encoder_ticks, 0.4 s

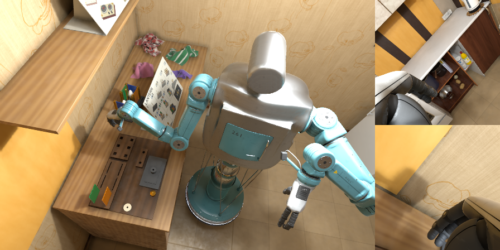R joints 21 4 78 116 -29 -86 9, 139 -645 216, -3 0 -100, -18 -98 1, 20, tips 15 29 124, 23 64 125, 7 64 125. L joints 79 43 -50 137 66 -115 76, 376 171 473, 0 0 -100, -100 0 0, 96, tips 15 12 123, 21 -106 124, 4 -106 125. Torso joints 463. Base. Camera 722 -114 1271, -56 -14 -82, -33 94 7
2284,2094,2937,3373,1719,1071,2147,20,15,29,124,23,64,125,7,64,125,2952,2536,1481,3610,2803,738,2917,96,15,12,123,21,-106,124,4,-106,125,463,0,0,2048

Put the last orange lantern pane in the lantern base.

2320,2045,2815,3341,1721,1102,2120,20,15,29,125,23,64,125,7,64,125,2951,2536,1481,3609,2803,739,2916,96,15,12,123,21,-106,124,4,-106,125,463,0,0,2048
